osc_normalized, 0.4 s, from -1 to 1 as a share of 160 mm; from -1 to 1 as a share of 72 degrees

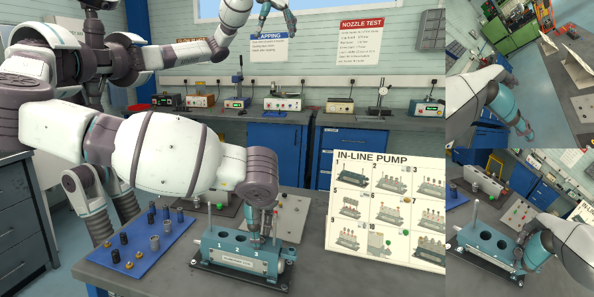R 736 -250 110, 0 0 -100, 0 100 0, 35, tips 21 31 153, 34 87 154, 9 84 154. L 635 370 638, -1 0 -100, -96 -27 1, 119, tips 21 14 152, 30 -130 154, 6 -130 154. Base. Camera 873 -817 540, -36 88 -32, 93 37 -3

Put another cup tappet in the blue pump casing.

[-0.016, 0.022, 0.083, 0.000, 0.000, 0.000, 0.23, 0.001, -0.046, 0.001, 0.000, 0.016, 0.008, 0.000, 0.046, 0.000, 0.000, 0.000, 0.000, 0.000, 0.000, 0.000, -1.00, 0.000, 0.000, 0.000, 0.000, 0.000, 0.000, 0.000, 0.000, 0.000, 0.000, 0.000, 0.000]
